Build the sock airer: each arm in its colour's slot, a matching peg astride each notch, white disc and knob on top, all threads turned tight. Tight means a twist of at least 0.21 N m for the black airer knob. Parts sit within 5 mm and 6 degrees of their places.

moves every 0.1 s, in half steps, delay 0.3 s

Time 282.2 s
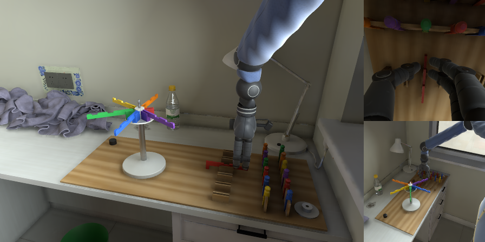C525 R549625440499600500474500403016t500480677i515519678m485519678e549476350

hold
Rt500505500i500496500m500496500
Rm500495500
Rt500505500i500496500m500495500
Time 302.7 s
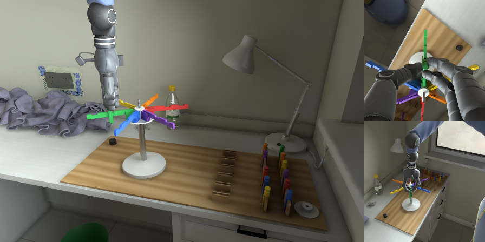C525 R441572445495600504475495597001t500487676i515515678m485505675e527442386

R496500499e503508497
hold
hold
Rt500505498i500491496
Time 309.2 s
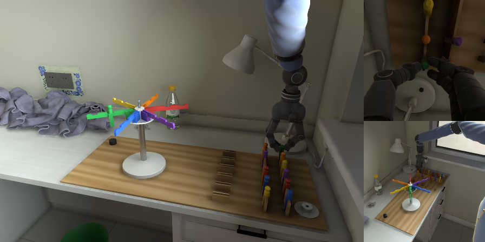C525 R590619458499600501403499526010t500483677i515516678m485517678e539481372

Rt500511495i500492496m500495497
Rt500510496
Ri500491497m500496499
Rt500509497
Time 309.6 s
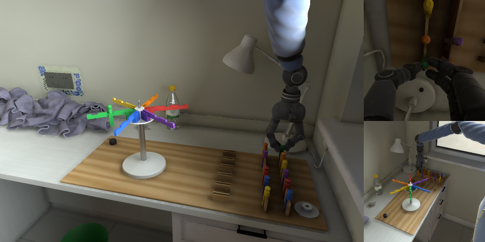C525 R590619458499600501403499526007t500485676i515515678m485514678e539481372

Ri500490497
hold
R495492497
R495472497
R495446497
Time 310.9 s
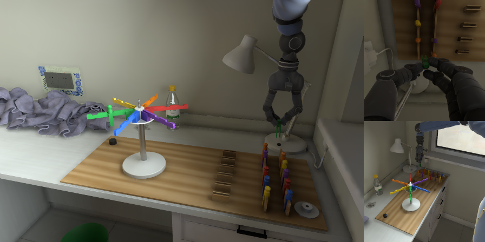C525 R582590457500600501405500531002t500487676i515515678m485508676e545466360

R418408492498520502500
R412410491498520502500
R408416490499522504500
R403420489501522504500
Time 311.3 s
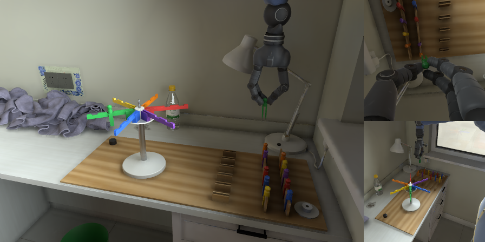C525 R567570456500600502410499543002t500487676i515515678m485508676e548457350

R399428490500522502500e499478494
R393434489498524502500e496476501
R389442488499524504500e495480505
R385450489499524504500e495480505
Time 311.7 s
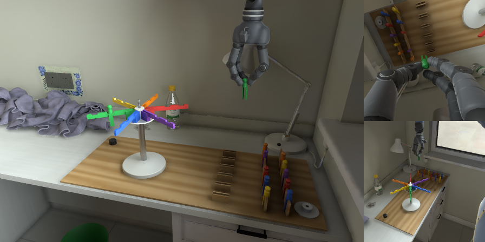C525 R545551453500600503419498558002t500487676i515515678m485508676e549450343

R382458488499526504500e494480510
R378464487499526504500e490476519
R377474489500524502500e483452522
R375484489500524502500e473424527
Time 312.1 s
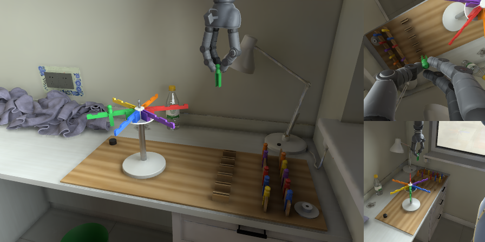C525 R522540451499600503431497572002t500487676i515515678m485508676e548444343

R374490487499524504500e466418532
R376496485499524504500e471446535
R376502485499524504500e478478540
R376504487501522504500e480494546
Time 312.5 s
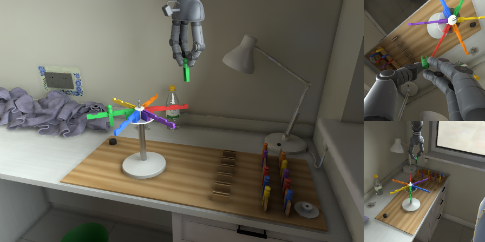C525 R500537449499600504443496582002t500487676i515515678m485508676e545435347

R378508487501520504500e478498550
R374510487501520504500e474498557
R374516487499520504500e469500564
R376522487499518504500e464504570
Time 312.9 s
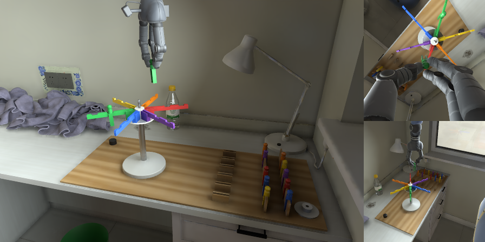C525 R472538446498600505459495591002t500487676i515515678m485508676e537425359

R380532488501516504500e463510572
R386540487501516504500e459518575
R403554487501514504500e462530570
R420566489500510502500e469538564
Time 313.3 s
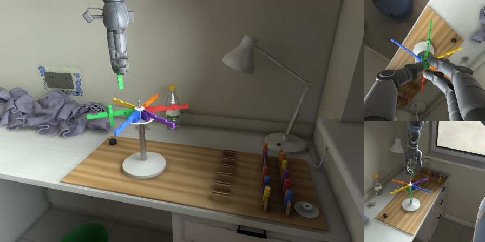C525 R449542444498600505470495595002t500487676i515515678m485508676e531424371

R449562493500506502500e481542545
R474548496e495536524
R493524497t500506498
hold
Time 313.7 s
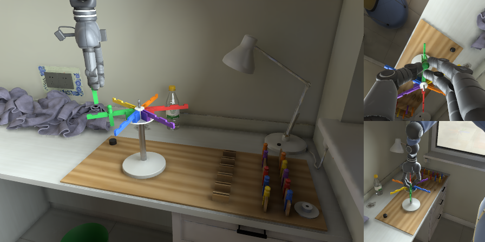C525 R430554441497600505479494598002t500487676i515515678m485508676e522428387

hold
Rm500501500
Rt500506498i500490497
Rt500505498
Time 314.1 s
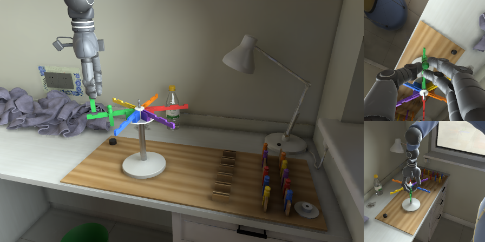C525 R429559441497600505479494598002t500487676i515515678m485508676e520433391

Ri500490496
R498498500i500491496
Rm500501500
R498498498t500505498
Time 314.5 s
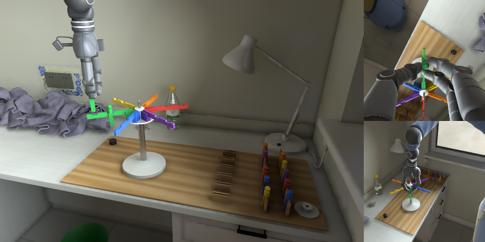C525 R429559442497600505479494598003t500487676i515515679m485509676e520433391

Rt500506498i500490496
Rt500507497i500489496m500499500
R496500499500502500500
R496502499498502498500
R496506499497502497500
R496512499
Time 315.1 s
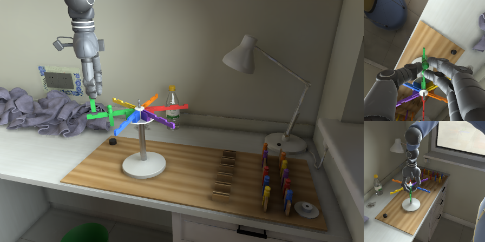C525 R429559442497600505479494598003t500487676i515515678m485509676e520433391

R498520498
R498526498500498500500
R498530498500496500500
R498534498502494500500
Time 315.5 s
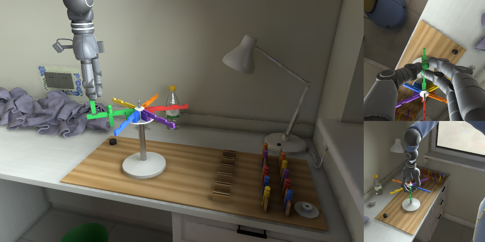C525 R429561442498600504481496598002t500487676i515515678m485508676e519433393

R498534500502492500500e503524505
R498528498500492500500e503518503
R498520498500494500500e502514502
R498514498500496500500t500506498
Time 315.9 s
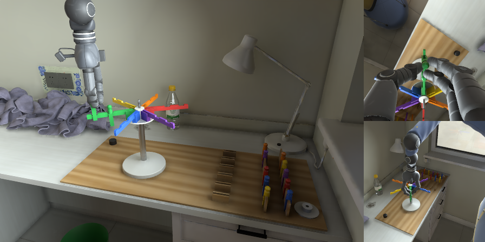C525 R429568442498600504478495597002t500487676i515515678m485508676e519438395

R498506498500496500500
hold
hold
Rt500505498i500490496m500501500
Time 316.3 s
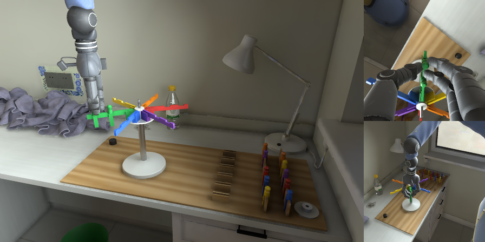C525 R429574442498600504474496596002t500487676i515515678m485508676e518441396

Ri500491496
Rt500503499i500495498
Rt500501500i500500501m500499500
Rt500498500i500501500m500501500
Rt500497500i500502500m500503500
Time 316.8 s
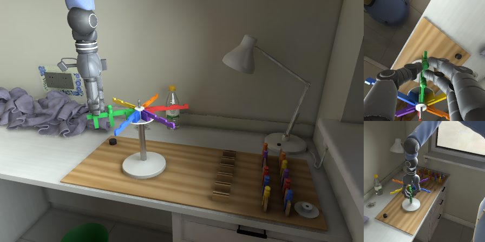C525 R429574442497600504472496596003t500486677i515515678m485509676e519441396

Rt500496500i500503499m500505500
Rt500491500i500507499m500509501
Rt500493500i500505500m500509502
Ri500503500m500507502
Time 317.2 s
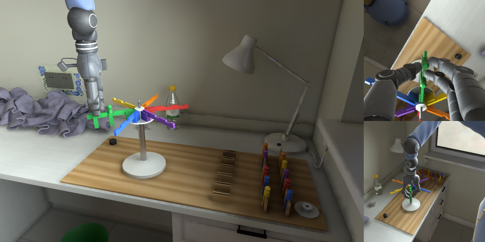C525 R429574442497600504472496596008t500484677i515517679m485511675e519441396

Rm500505502
Rm500503501
R498484498
R498462498
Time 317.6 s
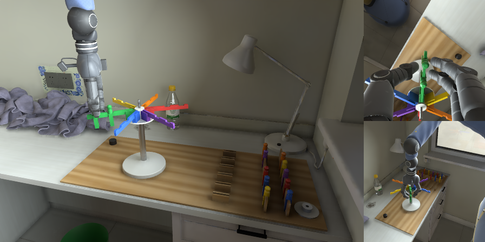C525 R429574442497600504472496596023t500476677i515523678m485520678e519441396

R513444493500498500500
R540434485500494500500e534462443
R572444474500490498500
R597468466500486498500
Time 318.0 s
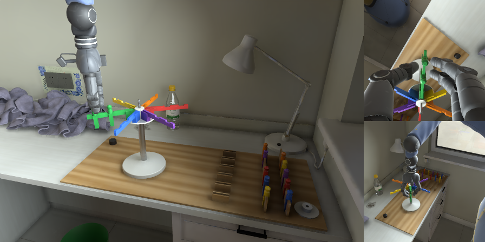C525 R429569442497600504472495596023t500476677i515523678m485522678e519439395

R610490461500482498500e572510393
R614498462500478498500e568514390
R612498462500476498500e561518390
R608498461497476497500e556518393
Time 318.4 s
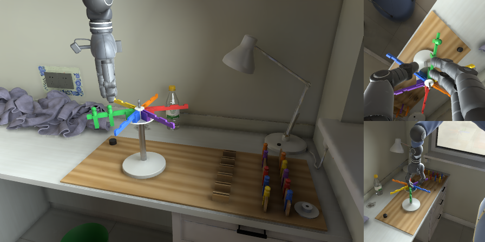C525 R446560436497600504464495593023t500476677i515523678m485522678e529434380

R610498461499474496500e548522393
R610500461499472496500e544526394
R610510461499472496500e537530399
R608524461499472496500e531538409
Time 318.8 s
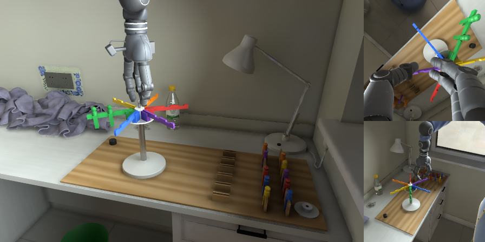C525 R474560428497600503446496584023t500476677i515523678m485522678e545438350

R605536464497472497500e527546420
R603544465497470497500e524542423
R601550465499470496500e517540431
R599552465499472496500e516542433
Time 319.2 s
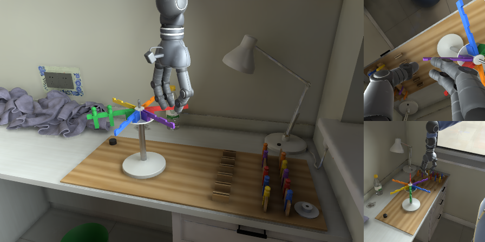C525 R495564420498600503431496573023t500476677i515523678m485522678e551443334

R597554466500472498500e513538438
R597558466500472498500e509534447
R595558466501474496500e506532454
R593558467501476496500e504530462
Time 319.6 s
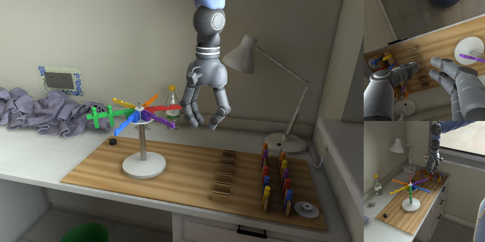C525 R519577413498600501416497554023t500476677i515523678m485522678e555454316

R595560466499476496500
R595564466500478498500
R587566468500482498500
R578568472502484498500
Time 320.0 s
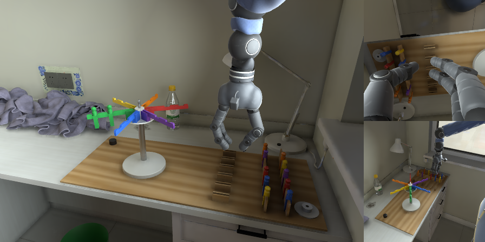C525 R538589406498600501408498540023t500476677i515523678m485522678e556458309

R557562479502490498500
R534552486502494498500
R511532495
hold
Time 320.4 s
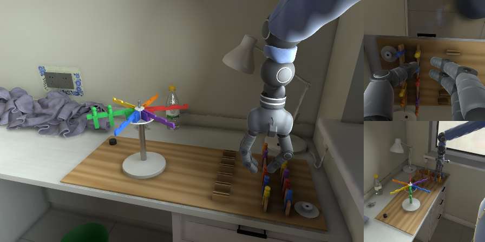C525 R556604400498600500404498527023t500476677i515523678m485522678e556464305

R498498498
hold
hold
R498514498e500518510
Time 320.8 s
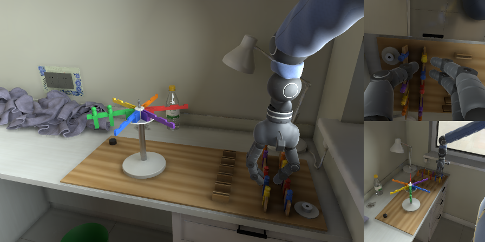C525 R559610399499600500403499526023t500476677i515523678m485522678e556466306

R498532498e501526514
R498540498e502532516
R498532500500500498500
R497518497
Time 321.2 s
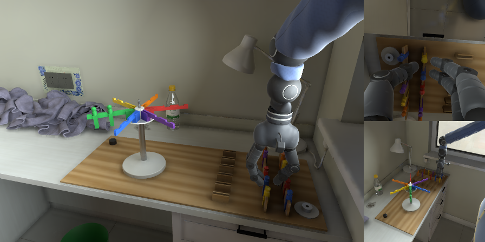C525 R559612399499600500403499526023t500476677i515523678m485522678e556467306

hold
hold
R498496498t500505500i500495500m500496500
Rt500506500i500494500m500495500
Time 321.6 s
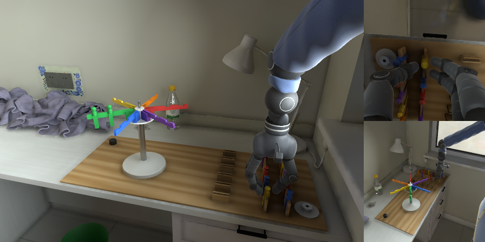C525 R559619399500600500403500526023t500476677i515523678m485522678e556471309

Rt500506500i500494500m500495500
Rt500506500i500494500m500495500
Ri500495500m500495500
Rt500503499i500497499m500497499
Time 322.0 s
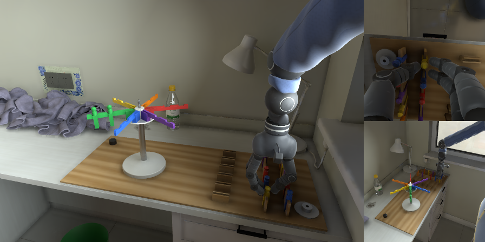C525 R559619399500600500403500526015t500481677i515518678m485518678e556471309

Rt500506497i500494497m500496498
Rt500510495i500492496m500495497
Rm500495498
Ri500492497
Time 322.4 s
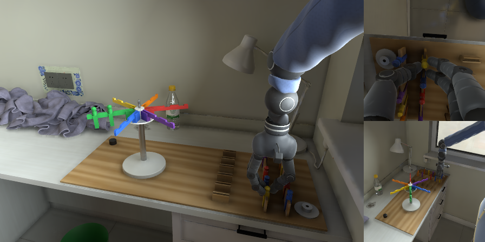C525 R559619399500600500403500526006t500485677i515515678m485513677e556471309

Ri500491497
Rm500499500
hold
R498492498i500490497m500499500
R498472498
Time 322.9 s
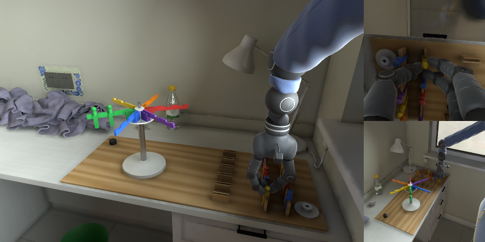C525 R559619399500600500403500526003t500486676i515515678m485508675e556471309

R496446499
R492418502
R487398505500498500500
R471392517498494500500
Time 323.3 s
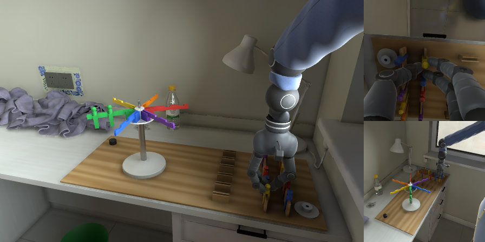C525 R559615399500600500403500526002t500487676i515515678m485507675e556471307

R453392529498488500500
R439398538498486500500
R434402542496484501500
R430408544496482501500i500489496
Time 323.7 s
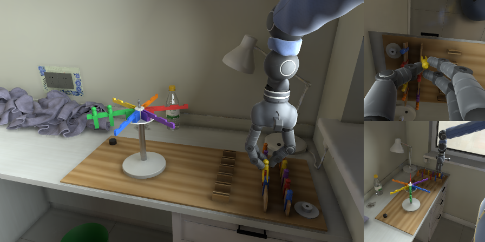C525 R555595402500600501403500523002t500487675i515515679m485507675e556468301

R425410548496480501500
R419416549496478501500
R415422550496478501500
R412428555498478500500e489462578
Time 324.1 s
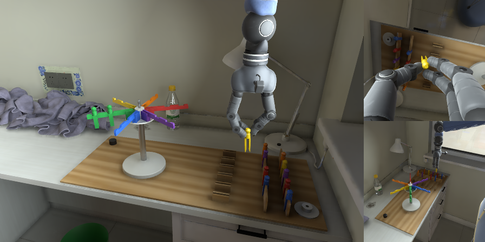C525 R540573412500600500400500509002t500487675i515515679m485507675e556462309

R410436557498476500500e484458586
R405444558496474501500e481458590
R405452558496476501500e478460591
R403460559498476502500e467434591
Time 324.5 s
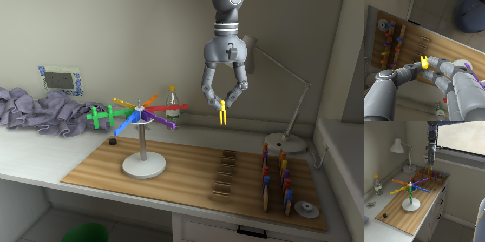C525 R522558423500600498400500492002t500487675i515515679m485507675e554453325

R401466559498476502500e454408596
R403472561498476500500t500507498i500488495e450420597
R401478561498476500500e451454599
R400486564498476502500e452476597
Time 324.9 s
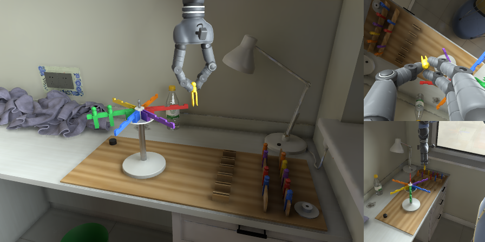C525 R504551435500600496403500476002t500487675i515515679m485507675e549444340

R398490564498476502500e448484598
R398496564498478502500e444486597
R395498563498480502500e441490593
R393500563498480502500e435494595
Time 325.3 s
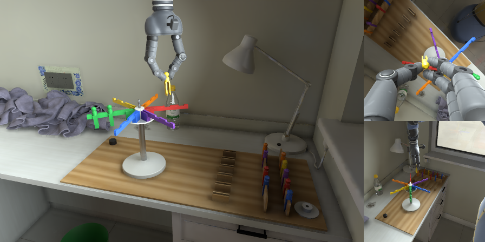C525 R483547448501600494409499459002t500487676i515515678m485507675e538431362

R397504562500480502500e432500591
R396510565500482502500e430506590
R399514562500484502500e429508584
R406526556500486502500
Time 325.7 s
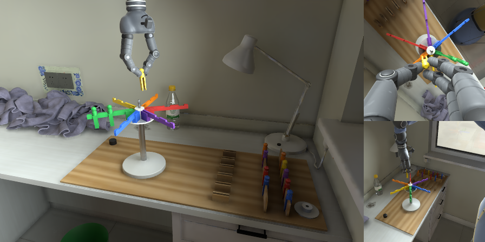C525 R462548462501600492416497446002t500487676i515515678m485507675e524428383

R419534549500488502500
R444540533500492502500t500506498
R469538517
R489524505
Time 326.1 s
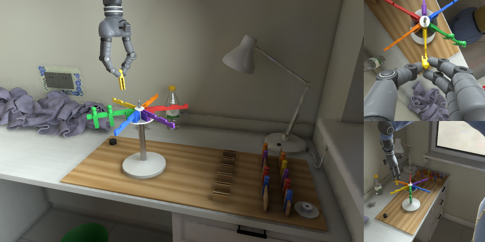C525 R441552475501600491423495436001t500487676i515515678m485507675e508428402

R496506499
Rt500505498i500489496m500501501
hold
R496498499i500490496
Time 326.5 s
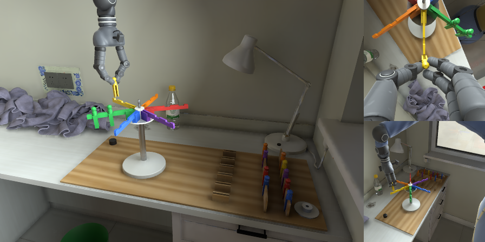C525 R436560479500600491425495434002t500487676i515515678m485507675e502434410

R496502501t500504498i500491496m500501500
R496506501
R496510499
R495514497500498500500t500506498i500489496m500499500
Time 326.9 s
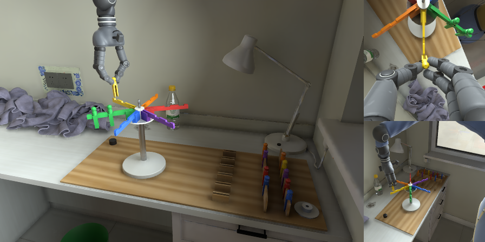C525 R435560479500600492425495434002t500487676i515515678m485508676e502434410

R497520497t500508497m500498499
R497526497500496500500i500488495e494516510
R498532498500494500500m500498499
R498536498500494500500i500487495
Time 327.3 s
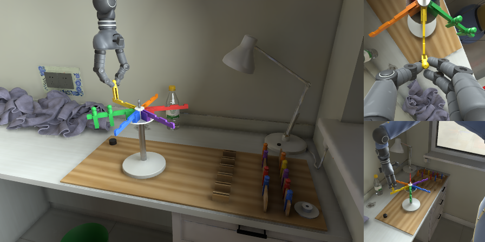C525 R435563479500600492425495434003t500486676i515515678m485508676e502436410

R497534497500494500500
R497526497500494500500
R498514498500494500500
R498508498502494500500
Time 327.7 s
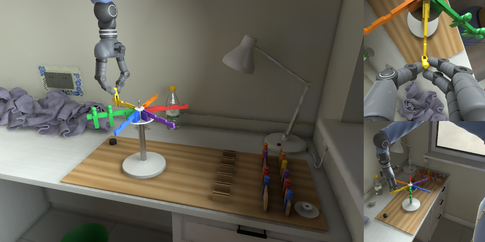C525 R435570479500600491428494431001t500487676i515515678m485507675e501439412

hold
R497500497
hold
R498498498
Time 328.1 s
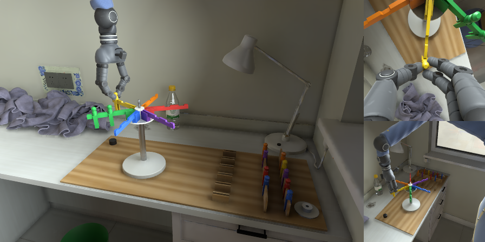C525 R435574479501600492431494428001t500487676i515515678m485506675e501441413

Rt500505498i500490496
Rt500502499i500496499
Rt500499500i500501500m500501500
Rt500498500i500502500m500502500
Rt500497500i500503500m500504500
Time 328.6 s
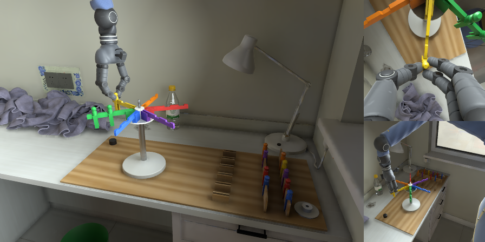C525 R435574479501600492431495428001t500487676i515515678m485506675e501442413

Rt500496500i500504500m500505501
Rt500492500i500506500m500511502
Ri500504499m500511502
Rm500509502
